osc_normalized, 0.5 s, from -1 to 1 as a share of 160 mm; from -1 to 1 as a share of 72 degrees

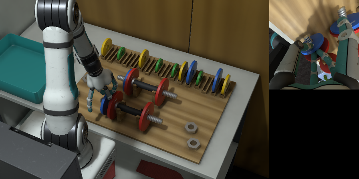R 456 107 139, 20 -12 -97, -1 -99 12, 18, tips 0 -18 146, 93 -30 143, 8 14 146, -10 13 146, -92 -30 143. Base. Camera -482 -537 1354, 60 33 -73, 45 -89 -3

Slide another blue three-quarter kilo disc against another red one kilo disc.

[-0.004, -0.014, 0.097, 0.000, 0.000, 0.000, 0.15, 0.000, -0.104, 0.001, 0.075, -0.024, -0.058, 0.066, 0.082, 0.001, -0.099, 0.142, -0.009, -0.081, -0.029, -0.061, 0.000, 0.000, 0.000]
